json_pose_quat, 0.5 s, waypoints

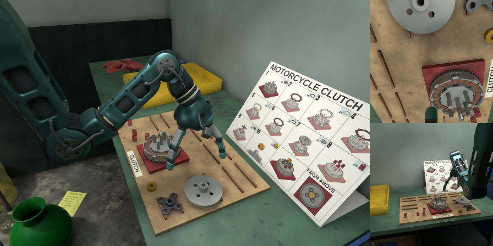R 341 -233 132, 0 1 -100, -29 96 1, 148, tips 0 -84 152, 73 42 153, -73 42 152. Base. Camera -96 -453 546, 73 40 -56, 49 -87 1
{"arm": {"position": [0.341, -0.233, 0.132], "rotation": [0.002, -0.149, 0.989, 0.004], "gripper": 0.148, "thumb": [0.000, -0.084, 0.152], "index": [0.073, 0.042, 0.153], "middle": [-0.073, 0.042, 0.152]}, "base": [0.000, 0.000, 0.000]}

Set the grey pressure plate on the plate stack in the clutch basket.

{"arm": {"position": [0.313, -0.288, 0.083], "rotation": [0.002, -0.184, 0.983, -0.001], "index": [0.072, 0.042, 0.153], "middle": [-0.072, 0.042, 0.152]}}
